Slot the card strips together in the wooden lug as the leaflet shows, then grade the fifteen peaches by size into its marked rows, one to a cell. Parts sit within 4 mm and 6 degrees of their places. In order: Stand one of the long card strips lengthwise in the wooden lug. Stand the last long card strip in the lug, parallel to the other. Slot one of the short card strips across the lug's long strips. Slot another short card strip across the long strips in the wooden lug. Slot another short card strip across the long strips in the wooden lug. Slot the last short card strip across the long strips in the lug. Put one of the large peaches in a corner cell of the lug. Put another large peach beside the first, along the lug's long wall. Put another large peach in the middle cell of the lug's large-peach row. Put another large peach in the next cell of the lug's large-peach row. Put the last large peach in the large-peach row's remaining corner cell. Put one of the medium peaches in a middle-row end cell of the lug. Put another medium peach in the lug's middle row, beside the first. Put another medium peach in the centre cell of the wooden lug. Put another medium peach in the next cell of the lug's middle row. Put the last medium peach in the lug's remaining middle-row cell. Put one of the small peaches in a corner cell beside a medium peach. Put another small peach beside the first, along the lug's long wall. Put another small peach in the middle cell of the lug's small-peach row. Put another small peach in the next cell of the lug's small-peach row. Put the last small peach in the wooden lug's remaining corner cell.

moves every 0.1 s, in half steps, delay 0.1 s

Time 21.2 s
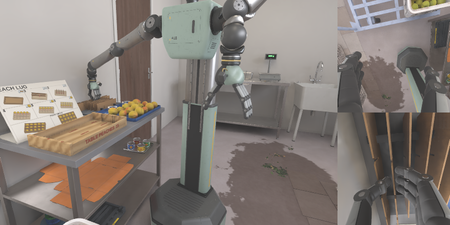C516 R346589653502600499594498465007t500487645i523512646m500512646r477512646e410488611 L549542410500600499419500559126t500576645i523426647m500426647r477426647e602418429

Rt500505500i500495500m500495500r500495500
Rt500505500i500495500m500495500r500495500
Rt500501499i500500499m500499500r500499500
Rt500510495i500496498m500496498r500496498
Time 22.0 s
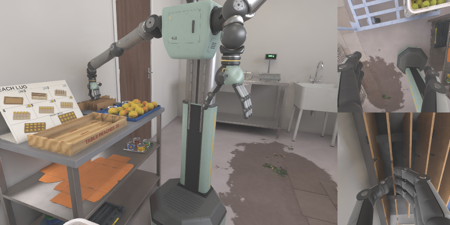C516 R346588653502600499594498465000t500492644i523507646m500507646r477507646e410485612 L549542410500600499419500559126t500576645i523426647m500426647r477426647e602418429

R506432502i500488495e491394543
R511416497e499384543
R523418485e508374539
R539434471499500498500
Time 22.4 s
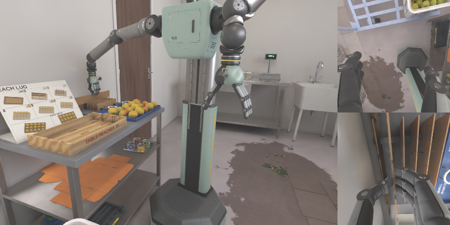C516 R348573652501600500594499466000t500492644i523507646m500507646r477507646e409459622 L549542410500600499419500559126t500576645i523426647m500426647r477426647e602418429

R561456456
R575478443499500498500
R580494430
R580500424499500496500
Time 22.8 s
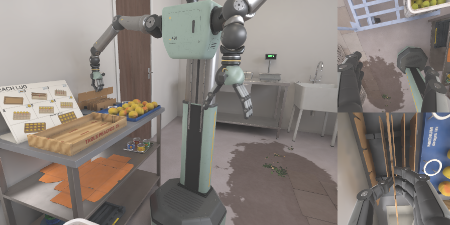C516 R360567642502600500594498465000t500492644i523507646m500507646r477507646e414442626 L550542410500600499419500559126t500576645i523426647m500426647r477426647e602418429

R571500419
R562500413499500496500
R551500408
R542500402499500498500
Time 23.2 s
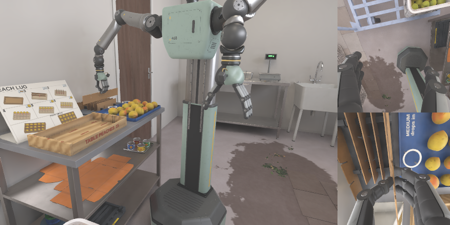C516 R376567621504600500594496465000t500492644i523507646m500507646r477507646e418432628 L549542410500600499419500559126t500576645i523426647m500426647r477426647e602418429

R530500400499500498500e498510501
R523500396499500496500e488528497
R513500396
R505500396
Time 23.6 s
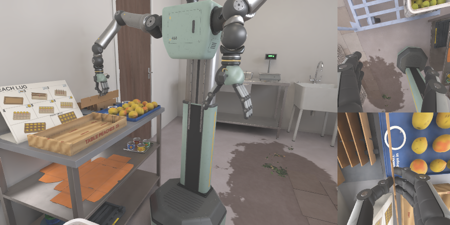C516 R380567598506600499594494465000t500492644i523507646m500507646r477507646e416436627 L550542410500600499419500559126t500576645i523426647m500426647r477426647e602418429

R499500394499502498500
R497500394
R496500396501500498500
R498500396501500498500
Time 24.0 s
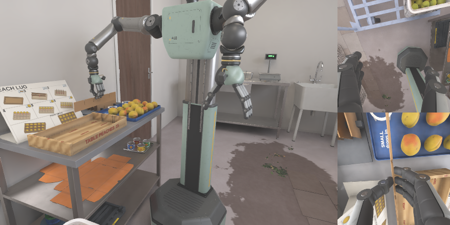C516 R379567577507600499593493465000t500492644i523507646m500507646r477507646e412445624 L549542410500600499419500559126t500576645i523426647m500426647r477426647e602418429

R496500396499500498500
R496500396499500498500
R498500396501500498500
R499498394501500498500e473574423
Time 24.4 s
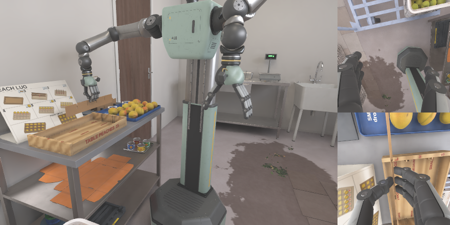C516 R378567554510600498593490465000t500492644i523507646m500507646r477507646e406462615 L549542410500600499419500559126t500576645i523426647m500426647r477426647e602418429

R497498394501502498500e473556412
R496498396501502498500t500521488i500488494m500488494r500488494e475536407
R498500396e477522401
R496500396500500500500e479508397
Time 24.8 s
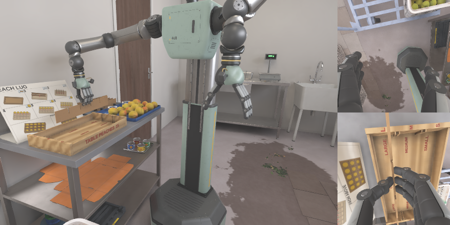C516 R377567527512599499593489464000t500492644i523507646m500507646r477507646e399476592 L549542410500600499419500559126t500576645i523426647m500426647r477426647e602418429

R498500404e484498403
R498498415500500500500e489492408
R497504439e494492428
R500512467498500499500e497494456
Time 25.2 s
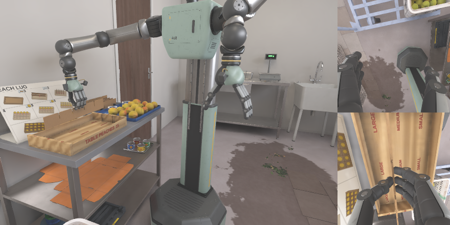C516 R376567510512599499593488464000t500492644i523507646m500507646r477507646e396475576 L550542410500600499419500559126t500576645i523426647m500426647r477426647e602418429

R501512488 L501498502
hold
hold
hold
